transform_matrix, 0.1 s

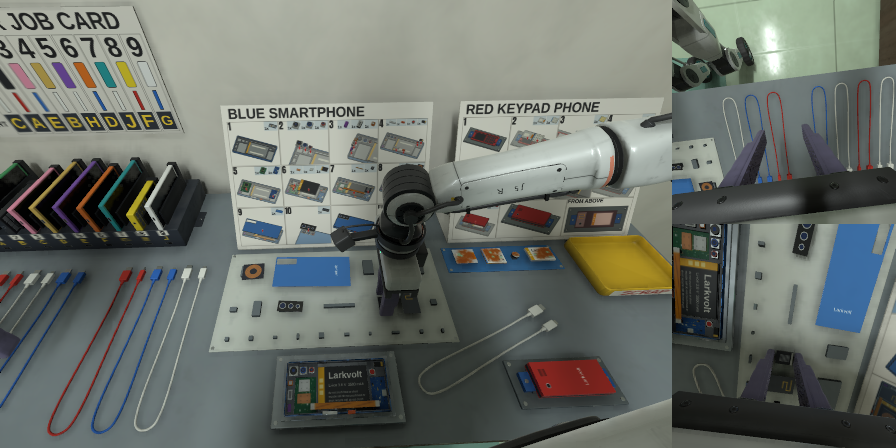R 398 -183 21, 0 -1 -100, 98 -22 0, 33. L 397 365 165, 0 0 -100, 20 98 0, 60. Base. Camera 147 -21 528, 66 -18 -73, -26 -97 0
right matrix: 0.217 0.976 -0.002 0.398 0.976 -0.217 -0.007 -0.183 -0.007 -0.001 -1.000 0.021; gripper: 0.033
left matrix: -0.980 0.198 -0.002 0.397 0.198 0.980 -0.001 0.365 0.002 -0.001 -1.000 0.165; gripper: 0.060
base: 0.000 0.000 0.000

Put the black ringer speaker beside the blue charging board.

right matrix: 0.217 0.976 -0.002 0.399 0.976 -0.217 -0.006 -0.183 -0.006 0.000 -1.000 0.021; gripper: 0.030
left matrix: -0.980 0.198 -0.002 0.397 0.198 0.980 -0.001 0.364 0.002 -0.001 -1.000 0.165
